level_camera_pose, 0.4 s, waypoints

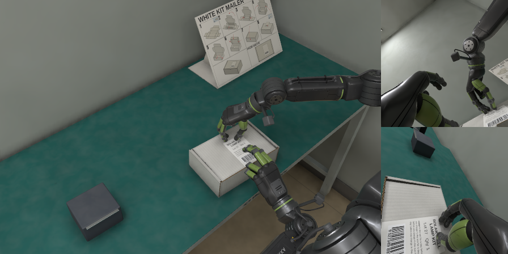R 139 894 831, -2 100 1, -100 -2 7, 18, tips 15 32 124, 24 66 126, 6 62 125, -10 40 66, -21 39 60. L 175 825 667, -54 32 78, 19 95 -25, 78, tips 15 0 125, 24 -93 125, 6 -93 125, -10 -40 66, -21 -39 60. Base. Camera 989, 0 71 70, 100 0 0
R535724458498600501400498507018t500500500i500500500m500500500r500500500l500500500 L544706417446532578519595475078t500500500i500500500m500500500r500500500l500500500 B500500500

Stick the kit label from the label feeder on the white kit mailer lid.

R539726452500600500400500506003i500490497m500501500 L544706417446532578519595475079
